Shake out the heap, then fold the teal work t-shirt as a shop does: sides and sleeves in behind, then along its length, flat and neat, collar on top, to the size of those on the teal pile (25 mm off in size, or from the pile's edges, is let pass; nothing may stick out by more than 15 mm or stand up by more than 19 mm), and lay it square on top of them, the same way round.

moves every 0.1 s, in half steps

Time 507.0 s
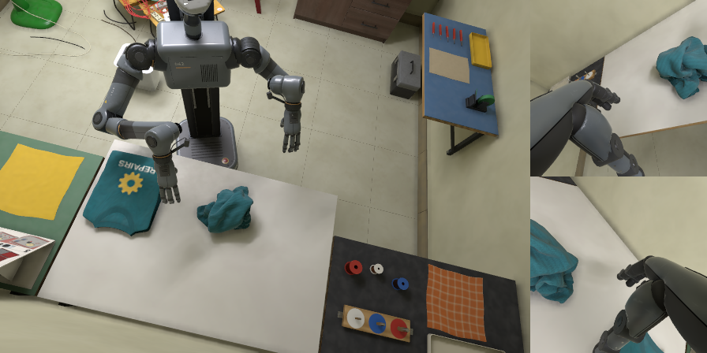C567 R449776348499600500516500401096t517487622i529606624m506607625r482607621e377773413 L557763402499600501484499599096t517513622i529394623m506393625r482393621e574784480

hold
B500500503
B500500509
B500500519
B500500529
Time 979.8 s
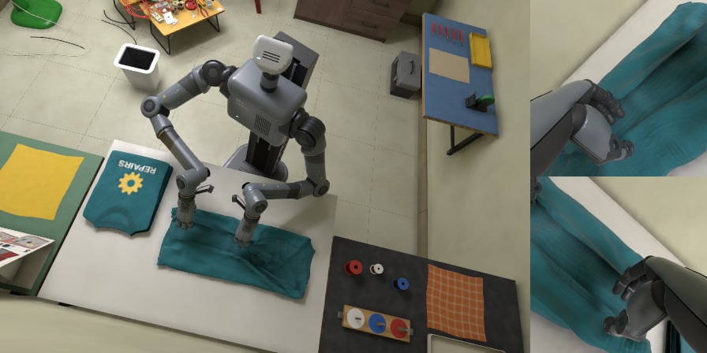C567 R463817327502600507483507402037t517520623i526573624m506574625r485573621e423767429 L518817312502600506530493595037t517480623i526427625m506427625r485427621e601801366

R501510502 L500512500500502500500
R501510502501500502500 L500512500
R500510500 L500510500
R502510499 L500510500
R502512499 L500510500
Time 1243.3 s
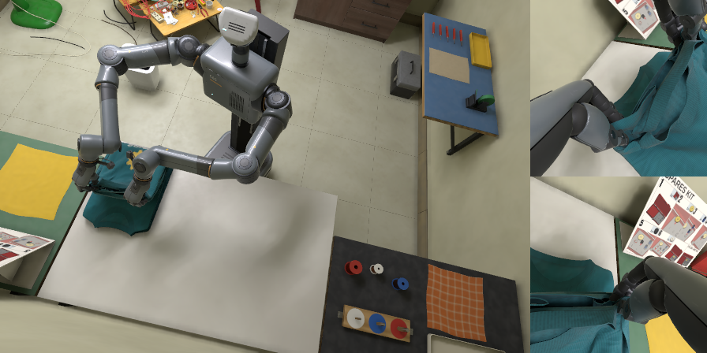C567 R369797353508599508435511425000t510549621i524556624m506569624r487555619e386736459 L413798343505599509555489583003t514466625i524449625m506446626r487452621e516738353

R496522477 L496520477
R496522477502500499500e510508469 L494520478502500499500
R495520480e510504473 L494522478
R494520478 L496522477
R494522478500500500500 L497522479502500499500
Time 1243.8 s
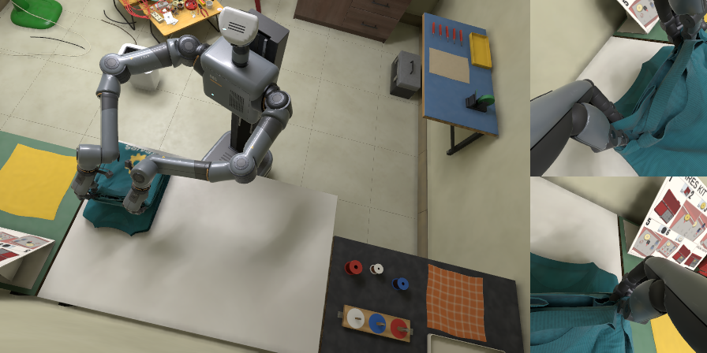C567 R368803347509599509435513425000t510549621i524556624m506569624r487555619e388739452 L411804337506599511555488583003t514466625i524449625m506446626r487452621e514741355

R495522480502500499500 L494522478
R495520480 L494520478
R497516483 L497516483500500500500
R498512489 L498510489
R500504496 L500504496
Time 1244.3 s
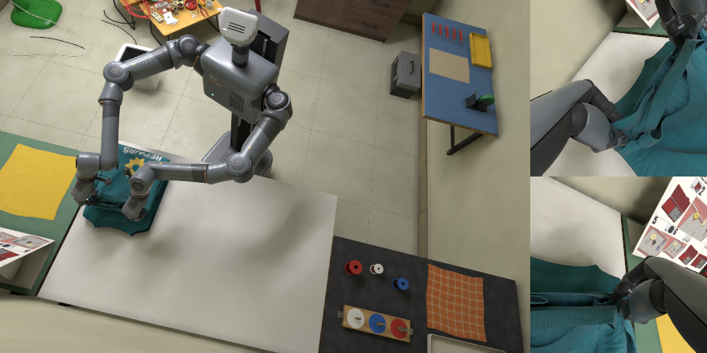C567 R367808343509599510435514425000t510549621i524556624m506569624r487555619e392742446 L410808332507599512554486583003t514466625i524449625m506446626r487452621e511744356

hold
hold
L500500500
R500500500502500499500
hold
hold
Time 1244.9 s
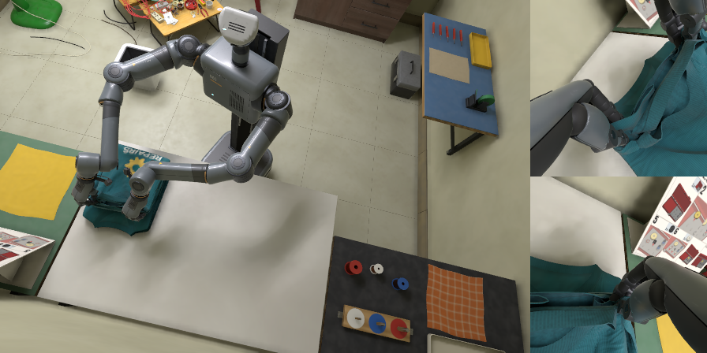C567 R367808343510599511435514426000t510549621i524556624m506569624r487555619e392742445 L410809332507599512554486583003t514466625i524449625m506446626r487452621e511744356

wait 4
R501500502 L501500502
R503500505 L503500505 B503500500
R505500509 L508500509 B505500500
R506500510 L509500511e508494493 B507500500
R511502515 L510500513e512490493 B509500500
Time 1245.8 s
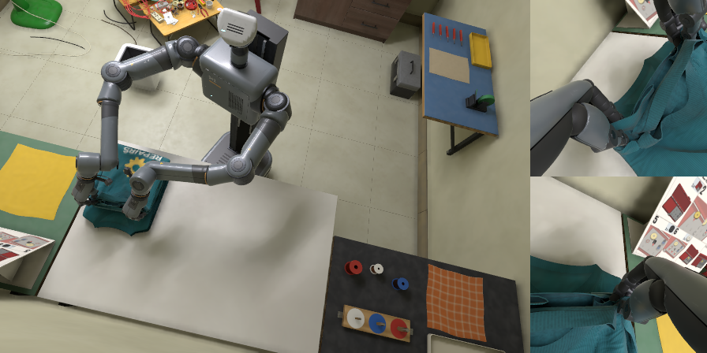C567 R367808343510599511435514426000t510549621i524556624m506569624r487555619e390742446 L410809333507599512555487583003t514466625i524449625m506446626r487452621e512743354

R513500518 L512498516 B512500500
R515500522 L515500522 B513500500
R513500523 L516502523 B514500500
R516500523 L516500523 B515500501
R517500525 L517500525 B515500501
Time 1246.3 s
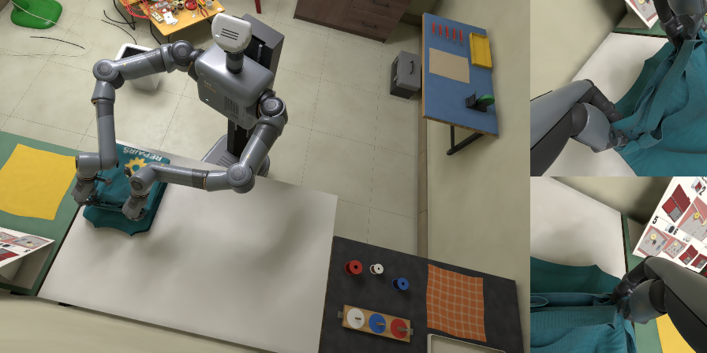C567 R367808342509599511435514425000t510549621i524556624m506569624r487555619e383741446 L410809332507599512555487583003t514466625i524449625m506446626r487452621e512742346

R517500525 L517500525 B515500500
R517498525e492488526 L517500525 B515500500
R516498523 L516500523 B514500500
R515500522 L515500522 B513500500
R514500520 L514500520 B512500500
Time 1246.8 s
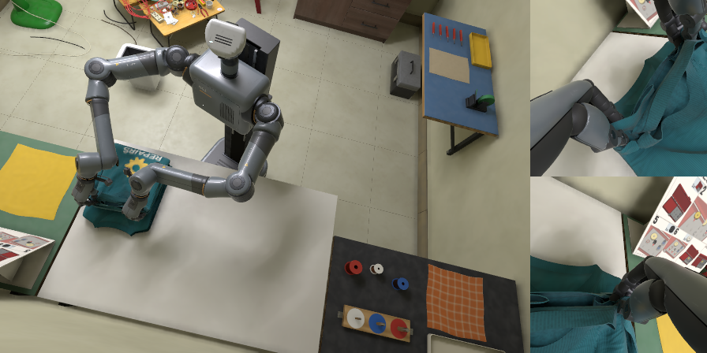C567 R367808342509599511435514425000t510549621i524556624m506569624r487555619e376740446 L410809332507599512554487583003t514466625i524449625m506446626r487452621e512743338

R510498517 L512498516 B511500500
R510500513 L510500513 B509500500
R508500509 L506500510 B506500500
R504500507 L505500509 B504500500
R503498505
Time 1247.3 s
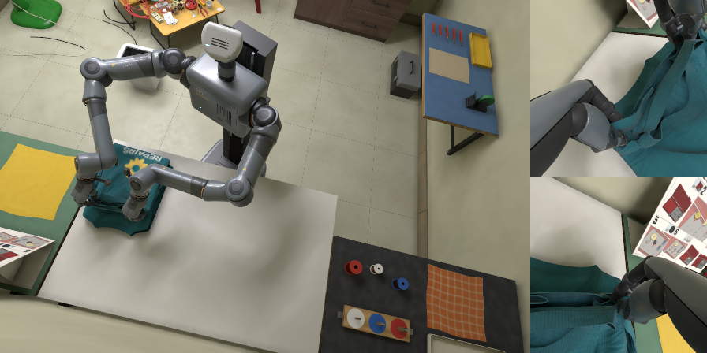C567 R366808342510599511435514425000t510549621i524556624m506569624r487555619e373739445 L410809332507599512554487583003t514466625i524449625m506446626r487452621e511743333

hold
hold
hold
hold
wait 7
R501502497502500499500 L500502500503500498500
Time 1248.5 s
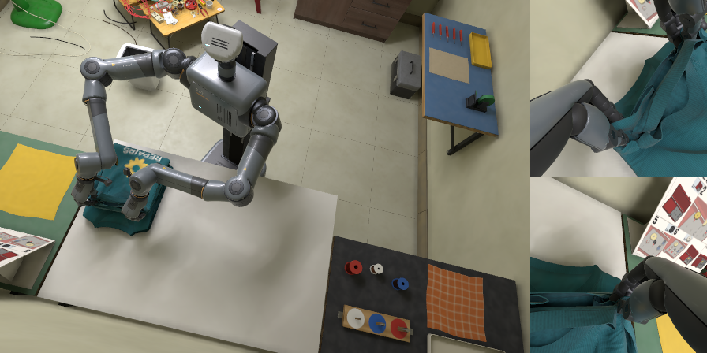C567 R367808342510599511435515426000t510549621i524556624m506569624r487555619e373739446 L410809332507599512554486583003t514466625i524449625m506446626r487452621e511743333

R500504496504500495500 L501504497507498496500
R497508495508498493500 L499508494510498494500
R497510495509498492500 L499510494512498493500
R498510492511498491500 L497508495512496493500
R499508491511498491500 L497508495511496491500
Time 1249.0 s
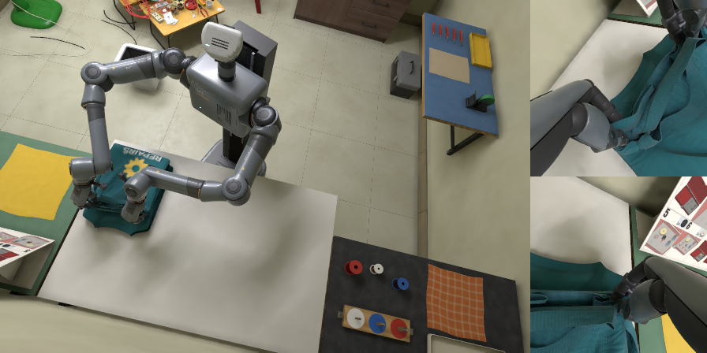C567 R366810341516597518437524426000t510549621i524556624m506569624r487555619e374740441 L410811331512597521551476582003t513466625i524449625m506446626r487452621e508744334

R498508492509498492500 L499510494511498491500m500510495
R496508493509498492500 L499510494514498492500
R498510492511498491500 L499510494514496492500
R498510492511498491500 L499510494512496493500
R498510492509498492500 L499510494512498493500t506472490
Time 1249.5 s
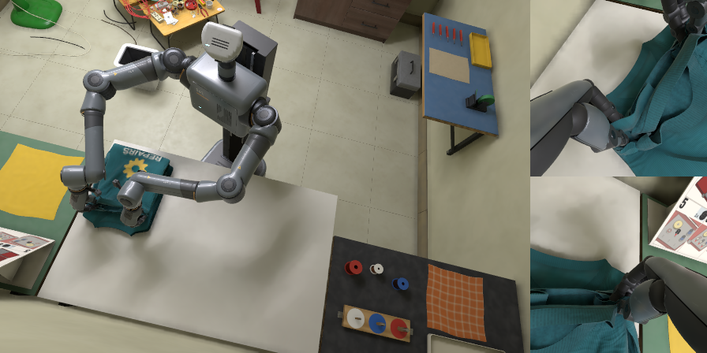C567 R366813339524593529441538428000t510549621i524556624m506569624r487554619e377742433 L410814330519592535546460579003t513467625i524449625m506446626r487452621e504745337

R498508492510500494500 L499510494511498491500
R499508494509500495500 L498508497509498492500
R500506496504498495500 L499504498507498496500
hold
L500502500
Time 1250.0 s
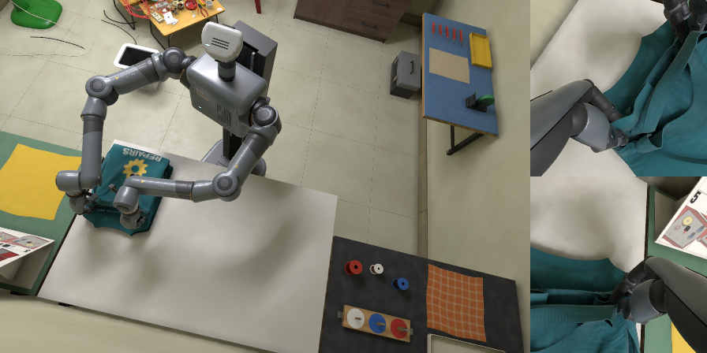C567 R366814338527590534443544430000t510549621i524556624m506569624r487554619e380743428 L410815329523588541543453577002t513467625i524449625m506446626r487452621e500746339

L500502500500500500500
hold
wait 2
R500500500498500501500t512532481 L500500500498500501500t506473490
R500500500497500502500t510519489i499487494m500493498r500504501 L501500502497498502500t505482494i500506498m500503498r499494501
R500500500495500503500t507493500i500504499m500499500r499512502 L502500503495498503500t504499498i501489502m500490499r499485501
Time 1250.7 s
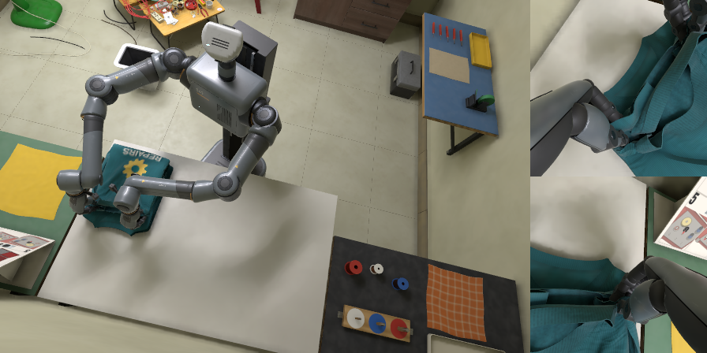C567 R366814338527591533443542430000t510549621i524556624m506569624r487555619e379743429 L410815329522589540543455578003t514467625i524449625m506446626r487451621e501746338

R500498500494500506500t507474503i501516501m500504501r499513502 L502498503493498504500t503511499i502479500m500480500r498478500
R500496500492500507500t507471503i502519501r499513501 L502498503491498505500t503514499i502479500m500483499
R500496500492500507500t504475502i502516501m500505501r499511500 L502498503491498505500t501513499i502480497m500489499r499491499
R500496500493502504500t501490500i501505500m500502500r499506500 L503496505491498505500t500505499i501492498m500497499r500495499e512490493
R500496500493502504500t500499500 L501496506491498505500t500501500i500499499
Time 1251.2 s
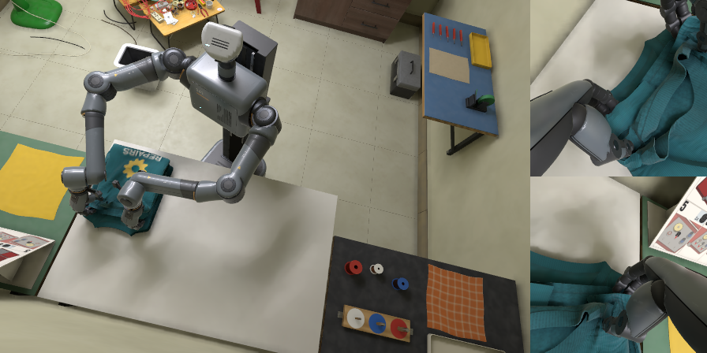C567 R365813338522594527441535427040t518518624i526575625m506574625r485574621e377742433 L410814330517593533543463582038t517480623i526424624m506426624r485429621e504745337

R501496502494500506500t499502500i500498500m500499500 L502496503490498503500r500498500
R499496503492500507500t499502500 L502496503490498503500
R500496500491500505500 L502498503491498505500
R500498500493500504500e495492512 L503498505493498504500
R500498500496500505500 L502498503495498503500
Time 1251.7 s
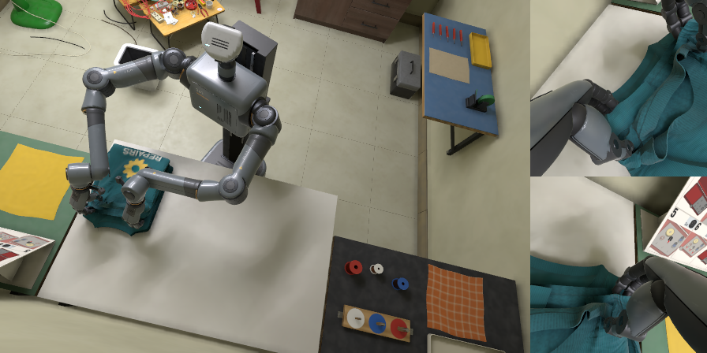C567 R365813338518596521439527425037t517520623i526573625m506573625r485574621e376741436 L410814331513596526543471585037t517480623i526426624m506426624r485427621e506744335

R500498500498500504500 L501498502495498503500
hold
hold
hold
hold
R501500497497500502500 L500500496498500501500
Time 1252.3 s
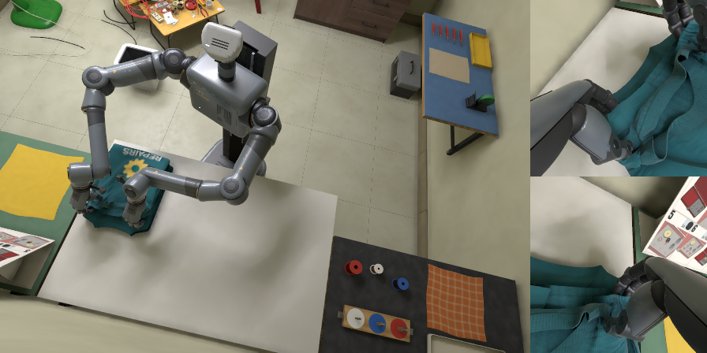C567 R365812338515597519438525425037t517520623i526573625m506573625r485574621e376741437 L410813331511597524542474587037t517480623i526426624m506426624r485427621e507744335

R498500492495500503500 L499500491495500503500
R494500490494500506500 L500500488490498503500
R493498488491498508500 L501500486489498504500
R493500488489498509500 L499498482487498505500
R490500487491500508500 L499498482487498505500
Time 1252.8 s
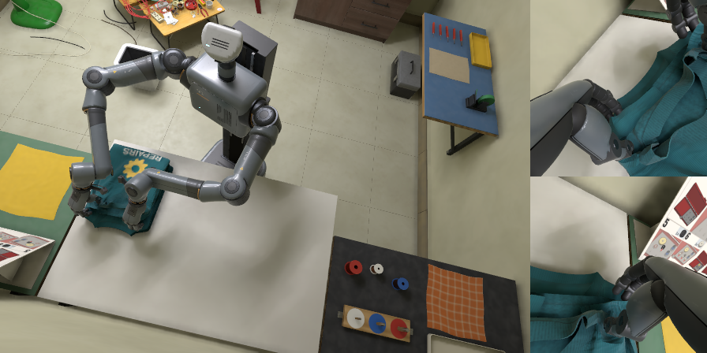C567 R364812335511599513438517423037t517520623i526573625m506573625r485574621e375742438 L410813328508598516542482589037t517480623i526426624m506426624r485427621e508745335

R489500485491498508500 L499500482490498506500
R492500486488498507500 L501502481490498506500
R494502485490498506500 L502500483487498505500
R492500486491500508500 L498498485487498505500
R492500486491500508500 L498500485487498505500e500498500
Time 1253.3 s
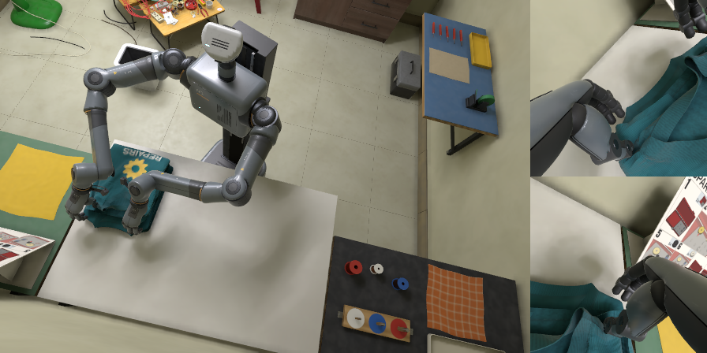C567 R360813330503600503438504421037t517520623i526573625m506573625r485574621e375744438 L410813322502600504541496591037t517480623i526426624m506426624r485427621e509745334

R492500486489498509500 L499502482489498504500e500496500
R492500486489498509500 L499500482490500506500
R493502488490498506500 L500500484490498506500
R494500490491500505500 L500500488490498503500
R496500493495500503500 L499500491492500502500
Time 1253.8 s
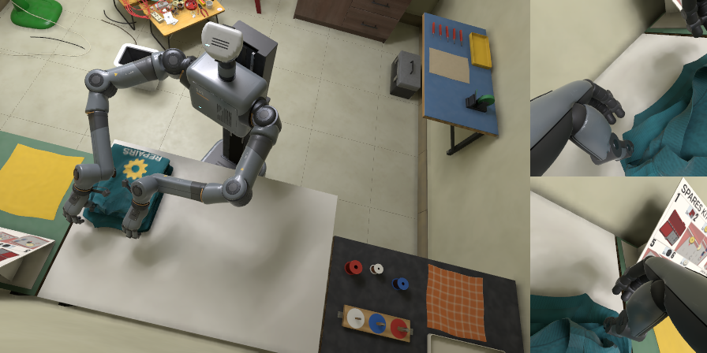C567 R358813326496600494439493421037t517520623i526573625m506573625r485574621e376746438 L409813317498600494540507592037t517480623i526426624m506426624r485427621e509745334

L500500496497500502500
hold
hold
hold
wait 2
R498482501 L500482500
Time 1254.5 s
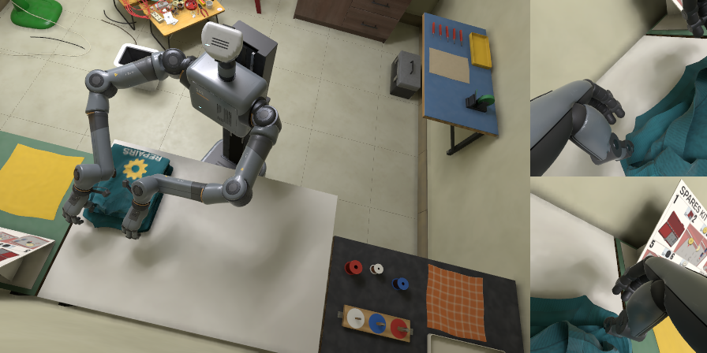C567 R358813326496600493440492421037t517520623i526573625m506573625r485574621e376747438 L409813317497600492540508591037t517480624i526426624m506426624r485427621e510745334

R497466502 L503466501
R496454505499496503500 L506456503
R497454506501492502500 L509454504
R496458509500484500500 L508458507500502500500e510474494
R495464512500476500500 L508466507502504499500e510474494
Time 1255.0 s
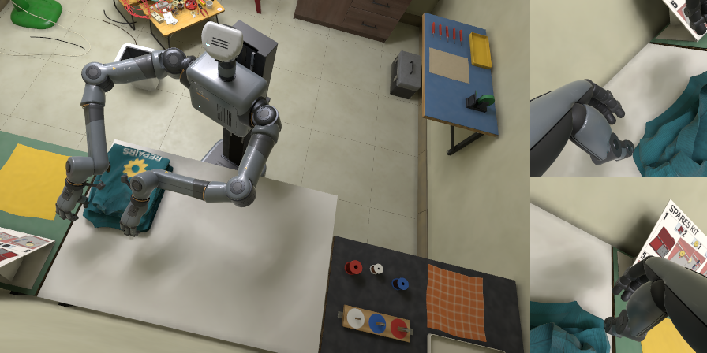C567 R357801328495600492447491416037t517520623i526573625m506573625r485574621e374741442 L411802317497600492540508591037t517480623i526426624m506426624r485427621e512740333

R496470514502472499500e493470525 L509472511502504499500
R497472518503470501500 L510472513502504499500
R498472520503470501500 L511474515502504499500
R499478522502472499500 L512476514502504499500
R500480523502472499500 L512480516502504499500
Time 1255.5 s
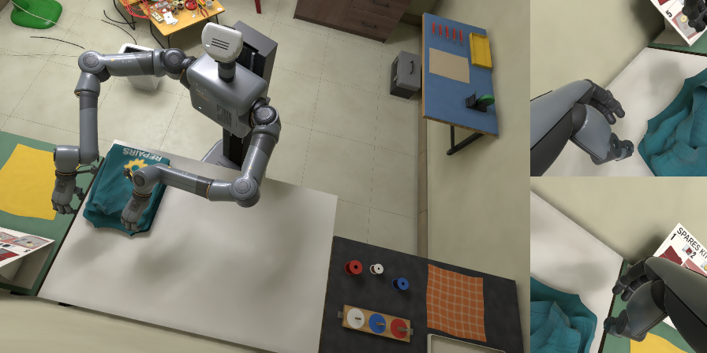C567 R356795332497600493470493405037t517520623i526573625m506573625r485574621e372734448 L413795321497600494544507590037t517480623i526426624m506426624r485427621e516736331

R500484528502472499500 L513484518502504499500
R501486530502472499500 L514488520
R502492531503472501500 L515490522500504500500
R502496524503478501500 L511494519
R501498518500484500500 L507498512502502499500
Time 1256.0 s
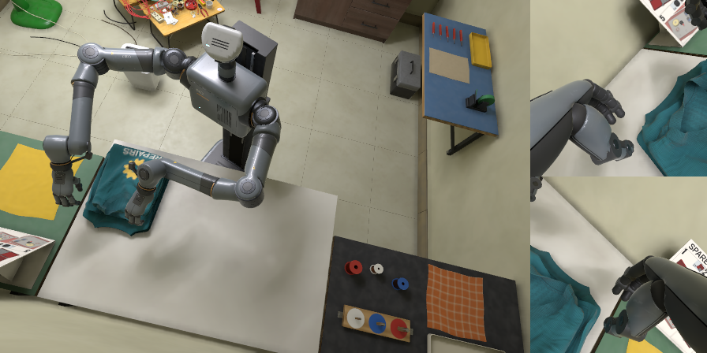C567 R357792340499600494496494400037t517520623i526573625m506573625r485574621e372731454 L417792326497600495547506588037t517480623i526426624m506426624r485427621e520735331

R501500509500492500500 L503502505
L501502502
hold
hold
R508504498502506499500e500490493 L497504502502502499500
R513508495503512498500e501490490 L491508505503504498500
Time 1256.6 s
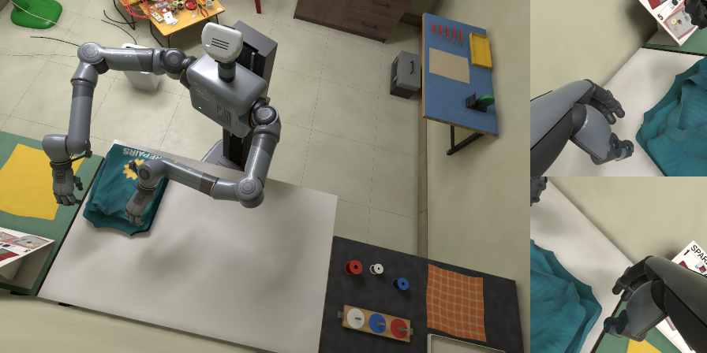C567 R357792341499600495496495400037t517520623i526573625m506573625r485574621e372730455 L417793327498600496547505588037t517480623i526426624m506426624r485427621e520735331

R518514492506518499500e501500490 L489516509503506498500
R524522489506522499500 L487522510505508497500
R524526489506524499500 L486526508505508497500
R520530491506524499500 L486528508505508497500
R517532493508524498500 L490528506505506497500
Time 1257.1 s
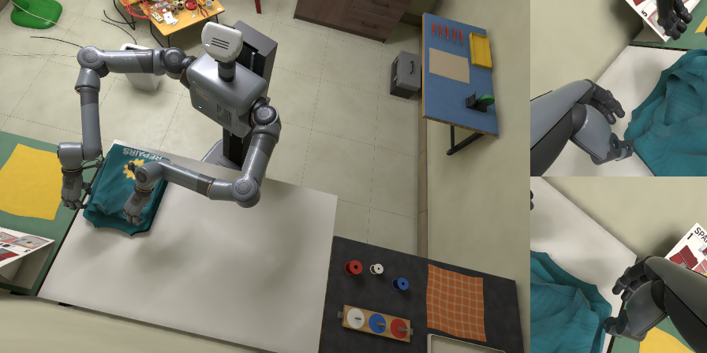C567 R362797339500600500478500402037t517520623i526573625m506573625r485574621e372732451 L414798329500600500553500585037t517480623i526426624m506426624r485427621e516737331

R515532494508524498500 L491530505505508497500
R511534496506520499500 L493534504505506497500e490508503
R508538498504514500500 L495536503503504498500
R508542498502508499500 L497538502
R504544500 L499540503
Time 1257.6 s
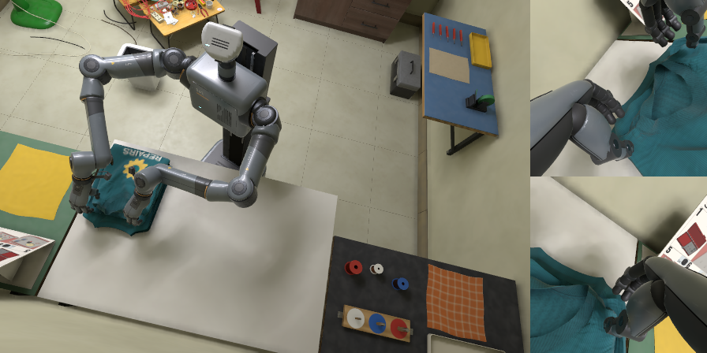C567 R366808337502600505461506408037t517520623i526573625m506573625r485574621e373737446 L412808331503600504557495582037t517480623i526426624m506426624r485427621e514741332

R504538500 L500534500
R503524501 L500524500
R500512500 L499510503
R500504500 L501502502
hold
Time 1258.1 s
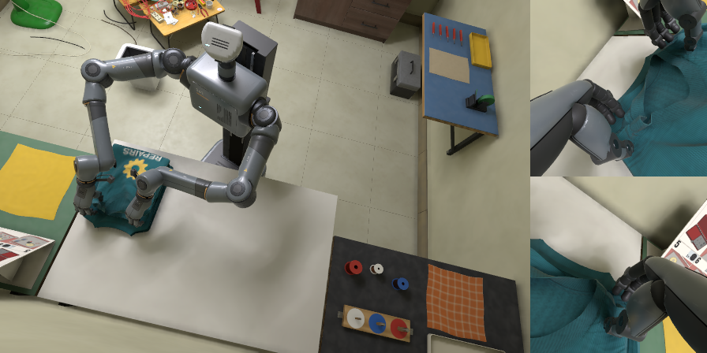C567 R366814337502600505461506408037t517520623i526573625m506573625r485574621e373740445 L412814331503600504557495582037t517480623i526426624m506426624r485427621e513744333

L500500500
hold
hold
hold
hold
hold
R498498501
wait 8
Rt500504500i500495500m500494500r500495500 Lt500495500i500504500m500505500r500505500
hold
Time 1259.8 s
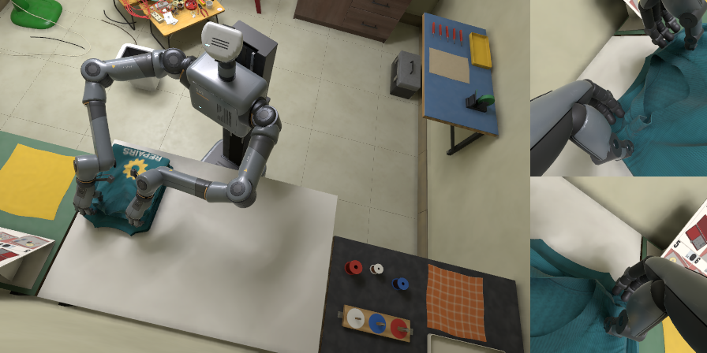C567 R366814337502600505461506408034t517521623i526572625m506572625r485573621e373740445 L412814331503600504557495582035t517479624i526427624m506428624r485428621e513744333

Rt500504500i500495500m500494499r500495500 Lm500505500r500505500
R501500497t500504500i500495500m500494499r500495500 Lt500496500i500503500m500505500r500505500
Rt500504500i500495500m500495500r500495500 Lt500496500i500503500m500505500r500505500
R500500500t500504500i500495500m500496500r500495500 Lt500496500i500503500m500505500r500505500
Rt500504500i500495500m500495500r500495500 Lt500496500i500503500m500505500r500505500
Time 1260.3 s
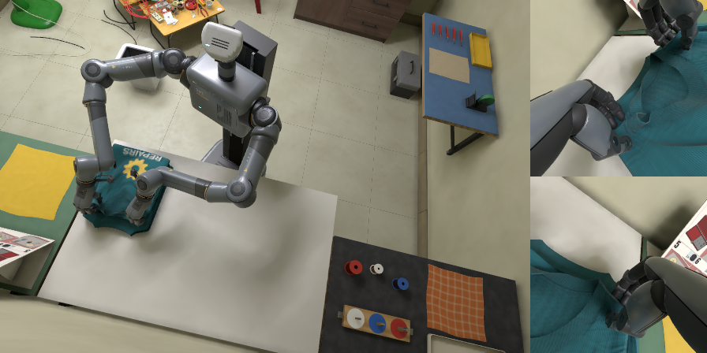C567 R366814337502600505461506408020t517527624i525564625m506563625r486564621e373740445 L412814331503600504557495582022t517472624i525433624m506436624r486436621e513744333

Rt500504500i500495500m500495500r500495500 L500500500t500496500i500503500m500505500r500505500
Rt500504500i500495500m500495500r500495500 Lt500496500i500503500m500505500r500505500
Rt500505500i500495500m500495500r500495500 Lt500495500i500503500m500505500r500505500
Rt500505500i499495500m500495500r500495500 Lt500495500i500503500m500505500r500505500
Rt500505500i499494500m500495500r500495500 Lt500495500i500504500m500505500r500505500
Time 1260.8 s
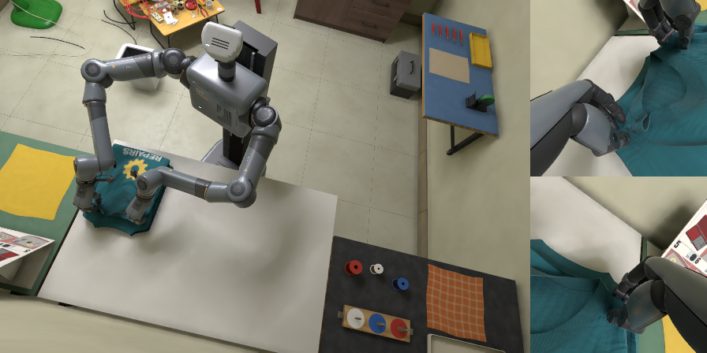C567 R366814337502600505461506408007t517533624i524556625m506556625r487556621e373740445 L412814331503600504557495582010t517466624i525437624m506444625r487444621e513744333

Rt500506500i499494500m500494500r500495500 Lt499495500m500505500r500505500
Rt500506500i499493499m500494499r500495500 Lt499494500i500504501m500506500r500505500
Rt500507499m500494499r500495500 Lt500493499i500504500m500506499r500505500
Rt500505499i500497499m500497499r500496500 Lt500492499i499506500m500506499
Rt502518494i499489496m500494497 Lt500496499i499507500m500503499
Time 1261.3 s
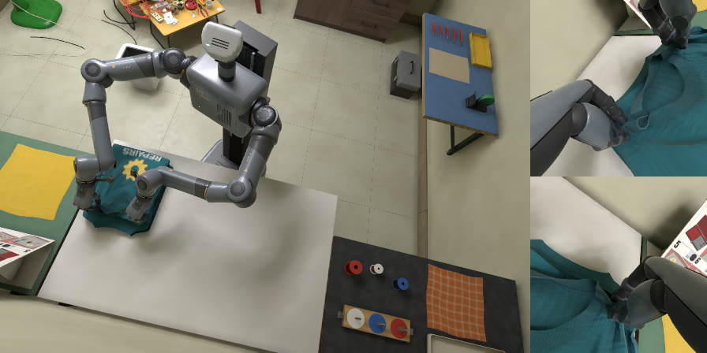C567 R366814337502600505461506408000t517535625i524551625m506551626r487550621e373740445 L412814331503600504557495582003t517464625i525441625m506448626r487451621e513744333

Rt504533485i498481491m500489494 Li499507500
Rt507544475i498474486m500486491 Li499509498
Lt501487496m500505497
Lt503471489i499514493m500510495
Lt506458479i498522489m500514493
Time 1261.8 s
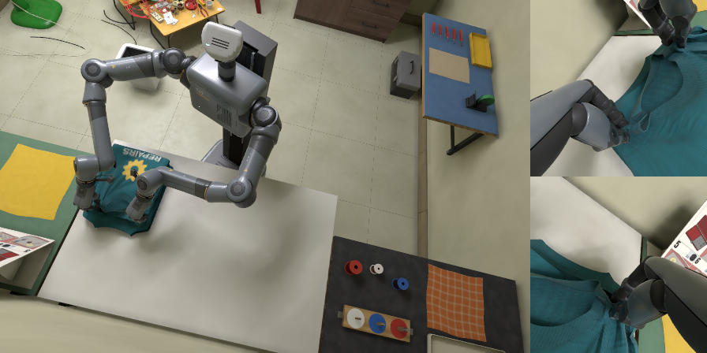C567 R366814337502600505461506408000t516538624i524550625m506551625r487548621e373740445 L412814331503600504557495582000t516464625i524447625m506449626r487452621e513744333

Rm500485492 Lt507454474i498525486m500516491
L499502498
Li498524487
R499502498
hold
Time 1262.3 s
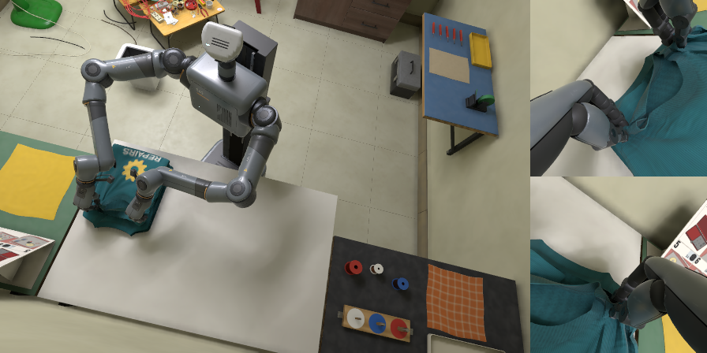C567 R366814337502600505461506408000t516538624i524550625m506551626r487548621e373740445 L411814331503600504557495582000t515462624i524448625m506448626r487452621e513744333

L499502498
hold
hold
R499502498 L501502497
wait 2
L499502498
R499500498
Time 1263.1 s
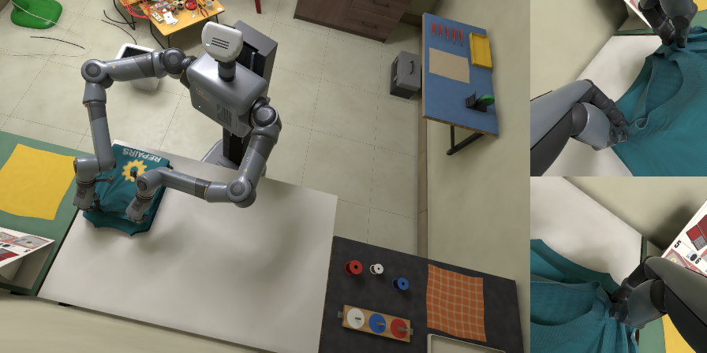C567 R366814337502600505461506408000t516538624i524550625m506551626r487548621e373741444 L411814330503600504557495582000t515462624i524448625m506448626r487452621e513745333

hold
hold
hold
L500502500
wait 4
R499502498
hold
hold
R500502500
hold
L501500497
R498498497 L500498496
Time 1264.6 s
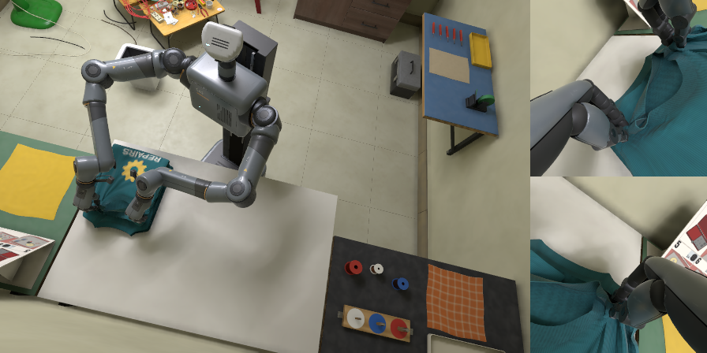C567 R366814337502600505461506408000t516538624i524550625m506551626r487548621e373741444 L411814331503600504557495582000t515462624i524448625m506448626r487452621e513745333

R495496496 L499496491
R494492494 L500494488
R493490492 L501490486
R492490491e502488492 L501488486
R493490492 L501490486
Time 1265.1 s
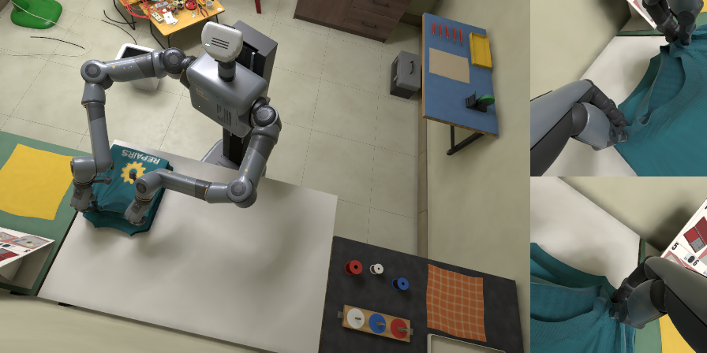C567 R364812335503600505461506408000t516538624i524550625m506551626r487548621e374739443 L411812327503600504557495582000t515462624i524448625m506448626r487452621e514743333

R493488492 L502490487
R493490492 L500490488
R494492494 L501492490
L500496493
hold
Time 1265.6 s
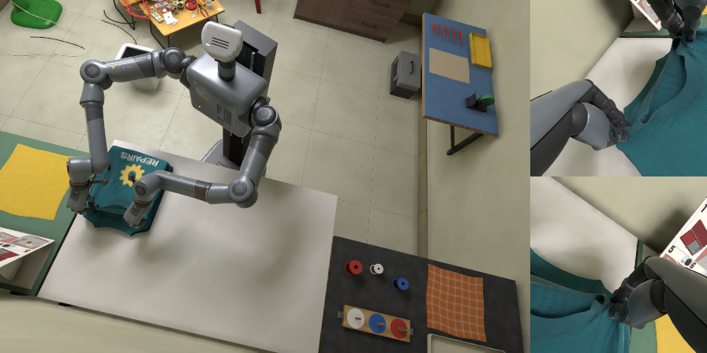C567 R363810333503600505461506408000t516538624i524550625m506551626r487548621e374738442 L412810325503600504557495582000t515462624i524448625m506448626r487452621e514742332

R500498500
hold
hold
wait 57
R499500498502500499500 L501500497503500498500
R497502495506500499500 L500500496507502496500
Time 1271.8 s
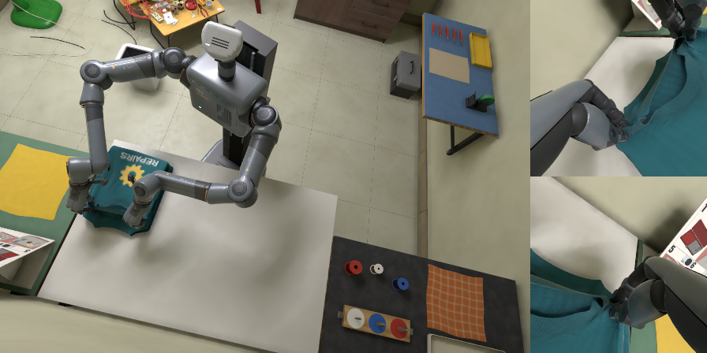C567 R363810333503600506461507408000t516538624i524550625m506551626r487548621e374738441 L412810324504600506557493582000t515462624i524448625m506448626r487452621e514742332

R496502493508502498500 L496500493509502495500
R497502490510502497500 L495502491511500491500
R497502490511502496500 L494502490511500491500
R497500490511502496500 L495502491512500493500e484494504
R497500490511502496500 L497502490512500493500e484492504
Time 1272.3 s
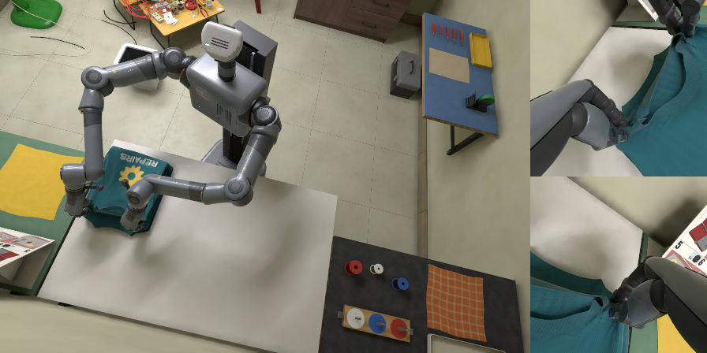C567 R362811331507598516460518410000t516538624i524550625m506551626r487548621e376738434 L411811322511598516556480580000t515462624i524448625m506448626r487452621e511741333

R497502490510500494500 L497500490511500491500
R497502490510500494500 L495502491511500491500
R497502490511502496500 L495502491511500491500
R497502490511502496500 L495502491511500491500
R497502490511502496500 L497502490512500493500
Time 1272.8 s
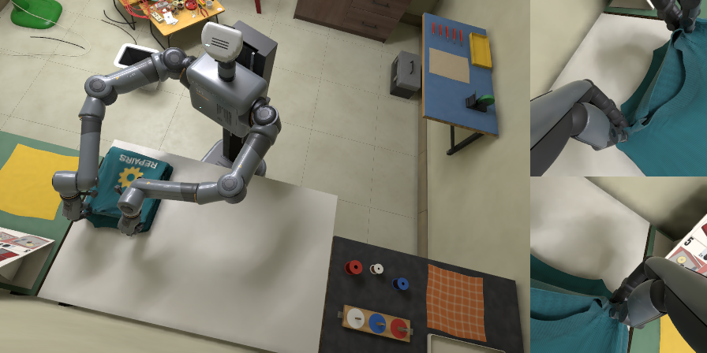C567 R361811329513596527460529413000t516538624i524550625m506551626r487548621e381739426 L409812320519594527554467577000t516462624i524448625m506448626r487452621e505741336

R497502490511502496500 L495502491512502493500
R498502492510500497500 L497502490511502491500
R497500495508500498500 L496502493508500493500
R498500497506500499500 L498500497505500497500
hold
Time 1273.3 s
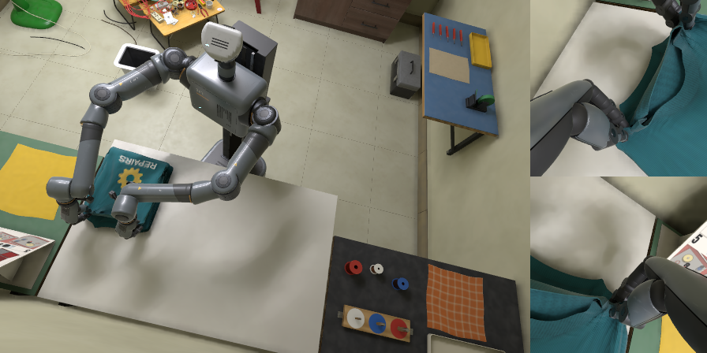C567 R360812328515593534460537416000t516538624i524550625m506551626r487548621e386741418 L409812319524591534553458574000t516462624i524448625m506448626r487452621e500742338

R502500499500500500500
L500500500
R500500500
hold
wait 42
R502502499 L497502499
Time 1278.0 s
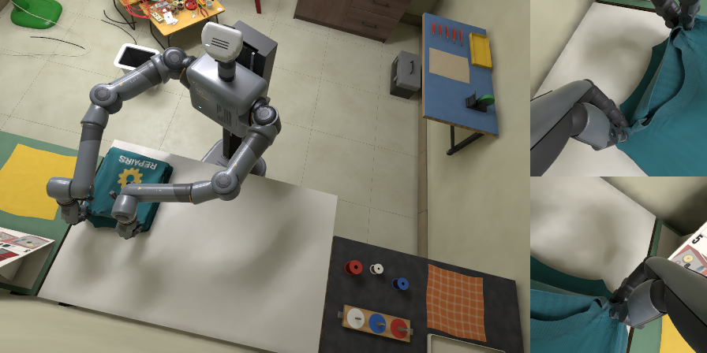C567 R361812328516593534460537416000t516538624i524550625m506551626r487548621e386741418 L409812319524591535553458574000t516462624i524448625m506448626r487452621e499742338

L497504499
R503504498 L496506500
R503504498 L497506499
hold
R502500499
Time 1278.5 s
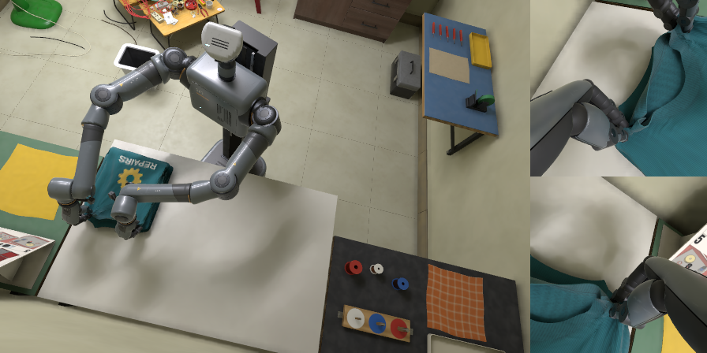C567 R361812327516593534460537416000t516538624i524550625m506551626r487548621e386741417 L408813319524591535553458574000t516462624i524448625m506448626r487452621e498743339

R502500499
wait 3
Rt507538479i498477488m500487492r500501500 L499500498t507459478i498521489m500514492r500499500
R499500498497500502500t504521490i499492495m500498496r499509501 L499500498497498502500t504478490i499507496m500503496r499491501
R499500498495500503500t502497499i501512501m500512499r499513500 L499500498495498503500t502503498i501490499m500489498r499486501
R499498498495500503500t501486501i502517501m500516500r499516500 L501500497493498504500t501514500i502484500m500488498r499484500
